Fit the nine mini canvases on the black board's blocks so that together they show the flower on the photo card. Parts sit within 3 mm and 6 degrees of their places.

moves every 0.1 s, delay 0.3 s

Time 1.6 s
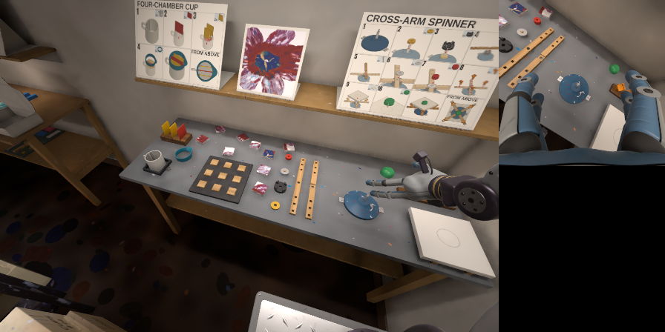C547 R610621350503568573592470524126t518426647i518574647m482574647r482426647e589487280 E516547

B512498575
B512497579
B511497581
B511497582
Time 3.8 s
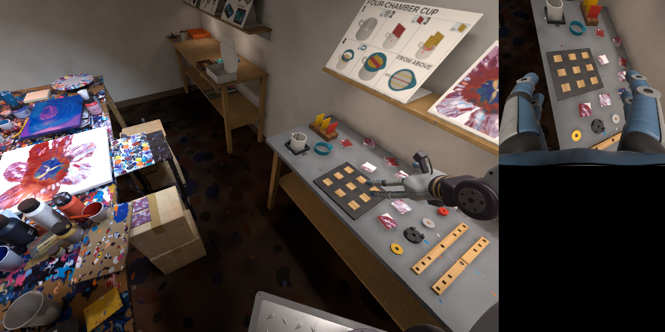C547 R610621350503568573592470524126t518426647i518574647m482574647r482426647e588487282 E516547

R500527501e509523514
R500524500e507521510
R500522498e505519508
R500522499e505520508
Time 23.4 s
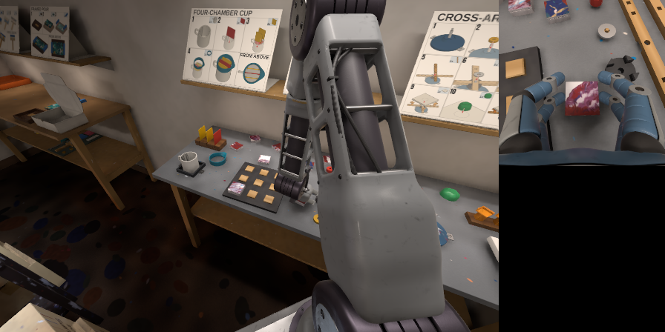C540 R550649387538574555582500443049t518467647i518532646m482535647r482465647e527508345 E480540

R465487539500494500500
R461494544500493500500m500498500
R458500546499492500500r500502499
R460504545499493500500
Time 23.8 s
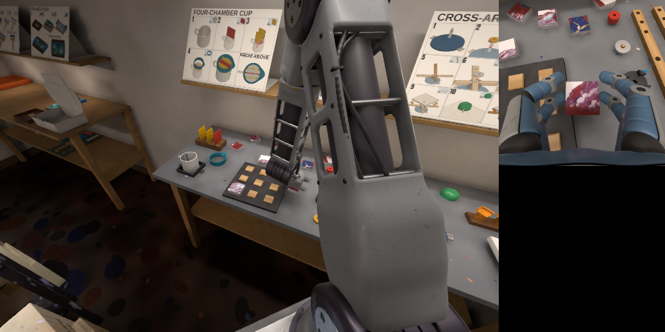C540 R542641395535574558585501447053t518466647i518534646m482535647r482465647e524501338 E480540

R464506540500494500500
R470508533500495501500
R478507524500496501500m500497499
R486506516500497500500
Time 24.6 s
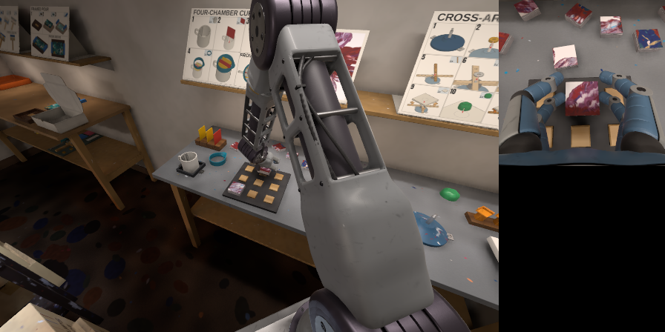C540 R515644425526575561592500461053t518465647i518534646m482535646r482465646e512511344 E480540

hold
hold
Rr500503500
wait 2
R500505501499500500500m500498500
R500510502498499501500r500503500
R500512502498499501500
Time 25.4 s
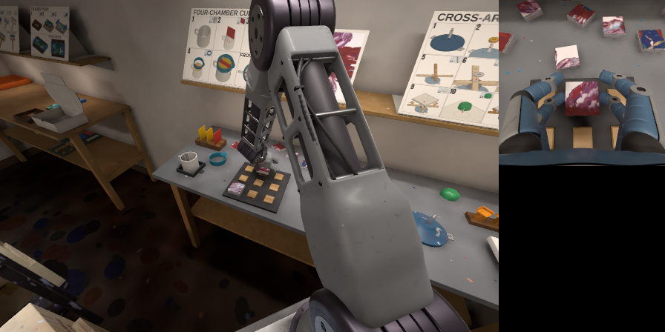C540 R515644425526574562592500461053t518465647i518534646m482534646r482465647e512512345 E480540

R500509501
R499508501499500500500
R500507500t500498500i500502500m500499500r500501500
R500505500t500495500i500506500m500503500r500497500
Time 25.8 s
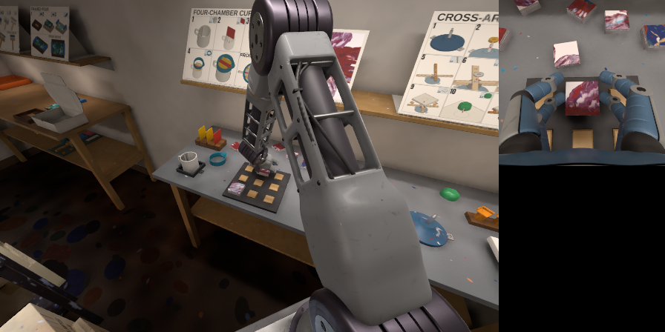C540 R515647426524576561593500462053t518465647i518534646m482535647r482465647e512514346 E480540

R500503500t500495500m500504500r500496500
Rm500505500r500495499
hold
Rm500502500r500498500
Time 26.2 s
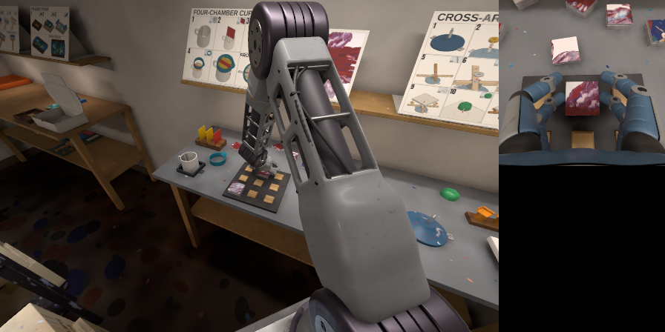C540 R515650426525576560593500462059t518462647i518537646m482536647r482464647e512516348 E480540

hold
R500499500
R500495500
R500490500
R501484504501499500500
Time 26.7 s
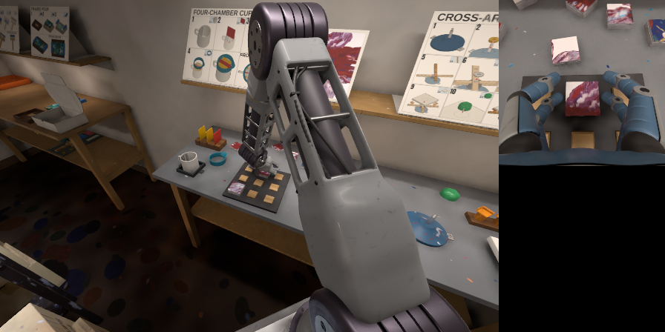C540 R515650426525576560593500462064t518460647i518540646m482540647r482460647e512516348 E480540

R501481509501498500500
R502482518502497500500
R502485527502496500500
R503492535502495499500
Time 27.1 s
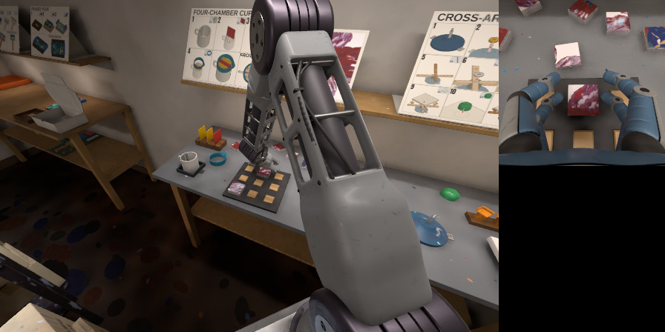C540 R515645427524576561593500463064t518460647i518540646m482540647r482460647e512514346 E480540

R503497539502494499500
R502504537501494499500
R502507532501495500500
R501509524501497500500
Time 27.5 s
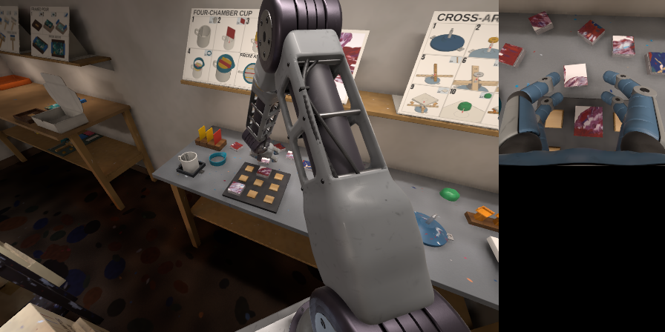C540 R515640437521574564595501468064t518460647i518540646m482540647r482460647e515513347 E480540

R502507516501498500500
R500505508
R500501504501499500500
hold
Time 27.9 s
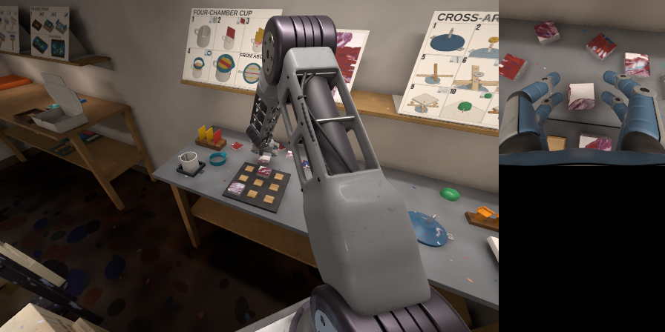C540 R516643450517573566597500474064t518460647i518540646m482540647r482460647e518520352 E480540

hold
R500501500
hold
hold
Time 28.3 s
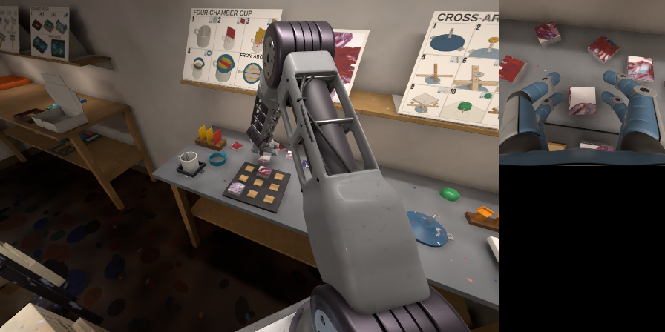C540 R516644452517573567597501475064t518460647i518540646m482540647r482460647e518522354 E480540

hold
R499505499
R499510499
R499516499500501500500
R500517500
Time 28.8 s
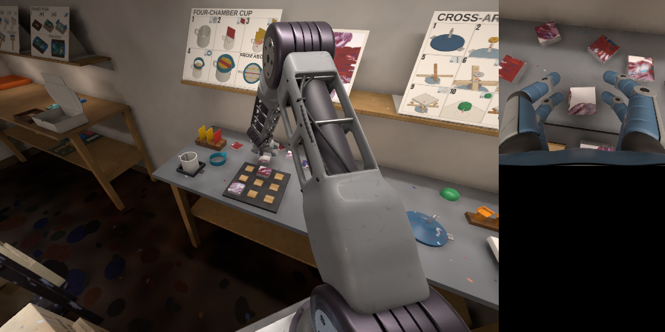C540 R516644452517573567597501475064t518460647i518540646m482540647r482460647e518522354 E480540

R500516500
R500511500t500502500i500498500m500498500r500502500
R500506500t500505500i500495500m500495500r500505500
R500504500
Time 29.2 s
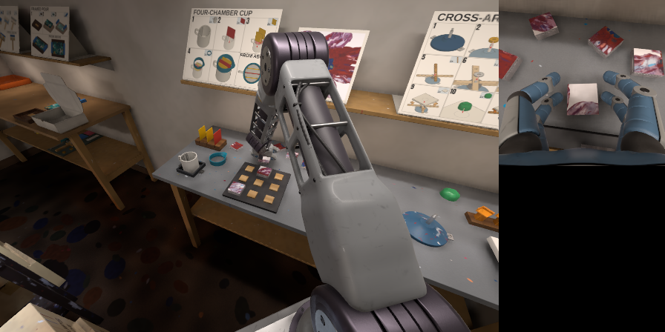C540 R516651452517573566597500475064t518460647i518540646m482540647r482460647e517526356 E480540

Rt500505500i500495500m500495500r500505500
Rt500504499i500494499m500494499r500507499
Rt500514497i500480496m500479496r500521496
Rt500522493i500468490m500467489r500533489
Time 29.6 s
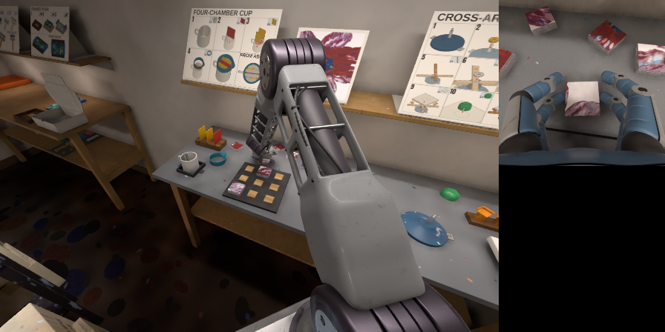C540 R516653452517573567597501475056t518465647i518536646m482536647r482464647e517529357 E480540

R500499500t500497501i500503501m500499500r500501500
R500494500
R500487499
R500480495500503500500t500495501m500498500
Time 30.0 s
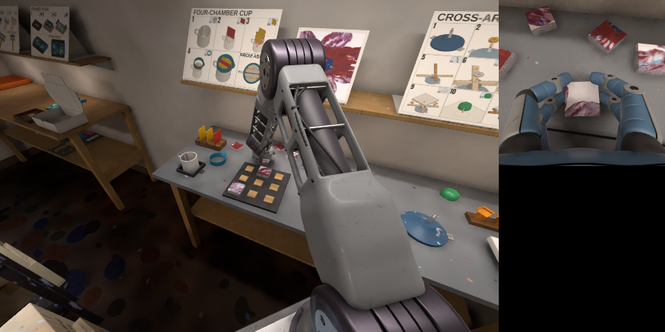C540 R516653452517573567597501475016t518482642i518514641m482533646r482467646e517529357 E480540

R500476489501507500500t500498500i500504500m500498500r500501500
R500477480501513500500i500503500m500499500
R501480472501519501500
R500486463501525501500t500499500
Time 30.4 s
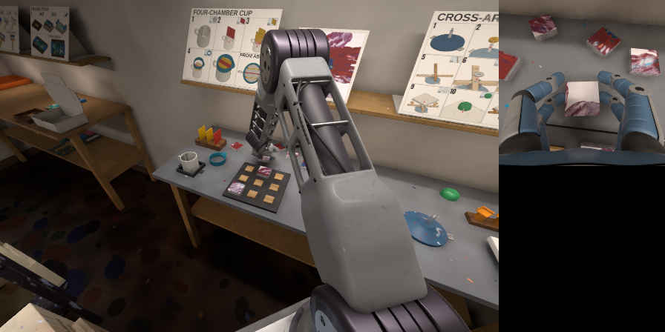C540 R516647451519573566596501472049t518467647i518532646m482535647r482465647e517525355 E480540

R501492456501530501500m500498500
R500497454500533500500
R501499454499534500500
R500501454499535500500
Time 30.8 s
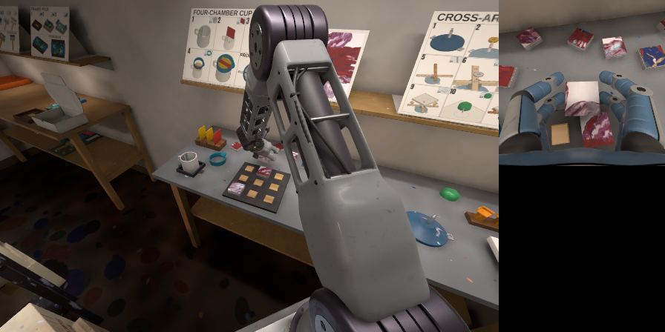C540 R517640438536572560584503446053t518466647i518534646m482535647r482465647e512517349 E480540

R500501454499536501500
R500502454499536501500
R501501454499536500500
R500503454498536500500
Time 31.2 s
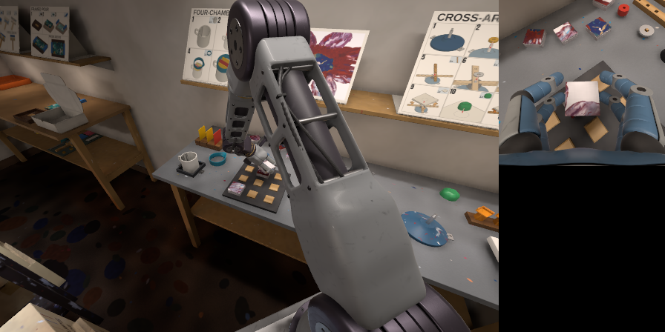C540 R518639420557572540555503416053t518465647i518534646m482535647r482465647e504516345 E480540

R500505456497536501500r500502499
R500508461497533501500
R500509466498528500500m500497499
R500508475499520500500
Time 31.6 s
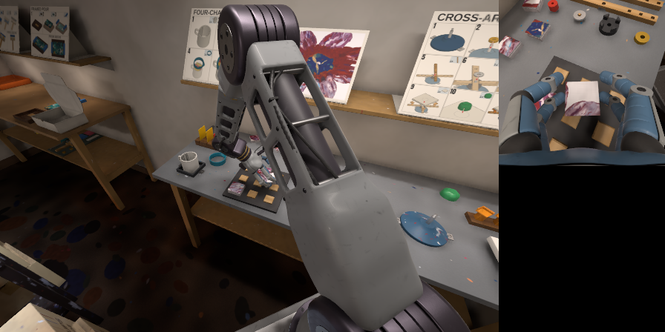C540 R518640397568573503501503400053t518465647i518534646m482535647r482465647e500517344 E480540

R500506483499514500500r500502500
R500504491499508500500m500498500
R500502496500504500500
Rr500503500
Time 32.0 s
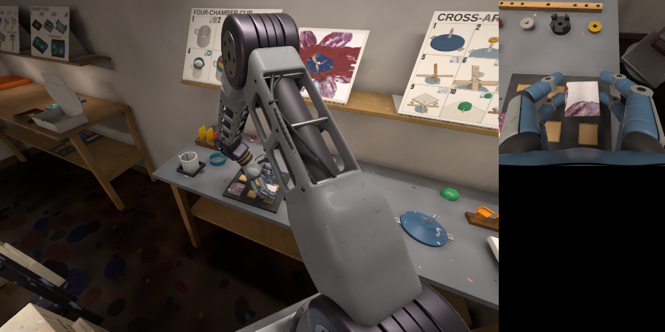C540 R518643384565573478467501406053t518465647i518534646m482534646r482465646e501519346 E480540

hold
hold
hold
hold
R501501498
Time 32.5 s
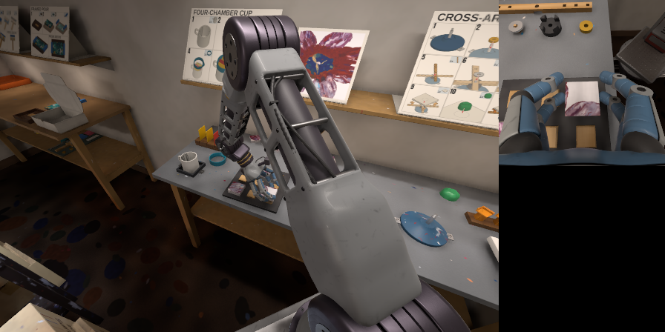C540 R518644382563573474462501408053t518465647i518534646m482535647r482465646e501520347 E480540

R502503497500500501500r500503500
R502507496m500497500
R502511496501500501500
R501511497
R500508499
R499507501
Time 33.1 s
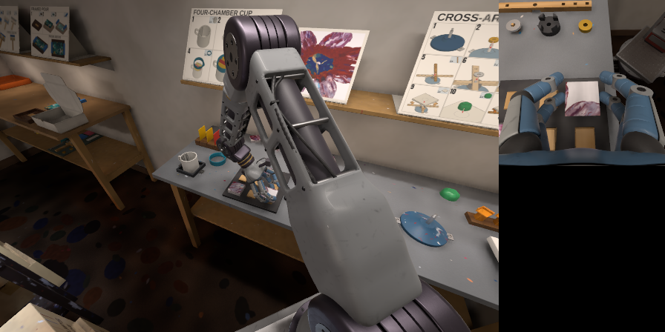C540 R519645381563574474461500408053t518465647i518534646m482535647r482465647e501520347 E480540

R500507501t500498500i500502500m500499499r500501500
R500506500t500495500i500506500m500503499r500497500
Rt500495500m500504499r500496500
R500501500m500505500r500495500
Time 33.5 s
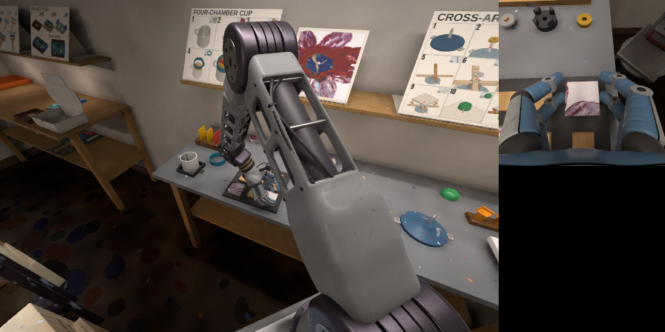C540 R519649381562574475462501408053t518465647i518534646m482535647r482465647e501522348 E480540

Rm500505501
Rm500505501
Rm500505501
R500500499m500506501
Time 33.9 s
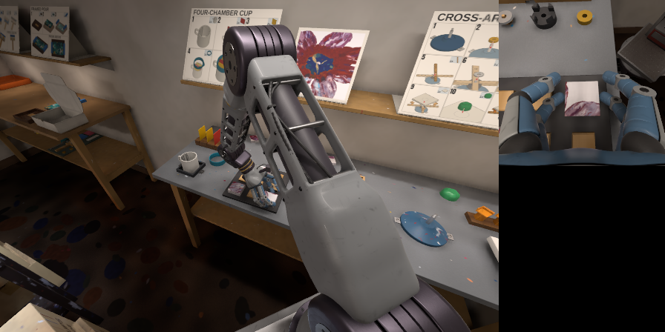C540 R519650381562574475462501408063t518461647i518539646m482537646r482462647e501523349 E480540

R500496499m500506501
R501491500m500506500
R503484505500497500500m500501500
R506481512500493500500m500498500
R510481522500486499500m500497500
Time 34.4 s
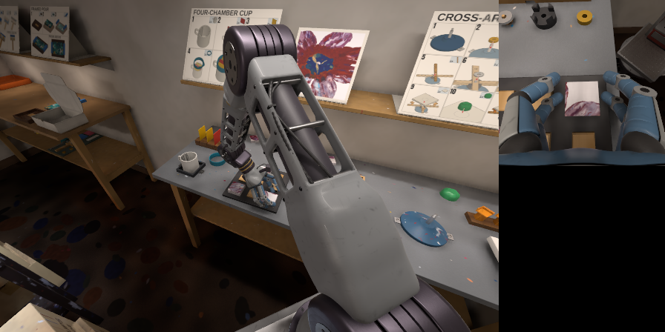C540 R519650381562574475461501408064t518460647i518540646m482539647r482460647e501523349 E480540

R515484532501480499500
R519488542501474499500
R523492549501470499500
R524497553501468498500
